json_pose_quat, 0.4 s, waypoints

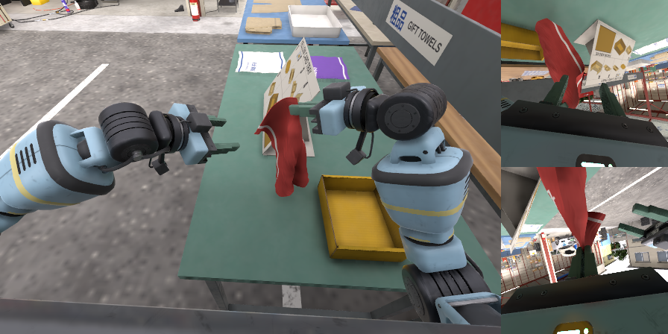R 560 -75 1120, 62 67 -41, -74 68 1, 3. L 532 77 1066, 61 -62 -50, 79 50 35, 59. Base. Camera 143 4 1396, 66 3 -75, 5 -100 0
{"right": {"position": [0.560, -0.075, 1.120], "rotation": [0.496, -0.336, 0.770, 0.220], "gripper": 0.003}, "left": {"position": [0.532, 0.077, 1.066], "rotation": [0.493, 0.491, 0.712, -0.093], "gripper": 0.059}, "base": [0.000, 0.000, 0.000]}

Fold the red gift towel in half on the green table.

{"right": {"position": [0.573, -0.079, 1.120], "rotation": [0.512, -0.271, 0.795, 0.180], "gripper": 0.005}, "left": {"position": [0.546, 0.061, 1.071], "rotation": [0.516, 0.470, 0.714, -0.055], "gripper": 0.057}}
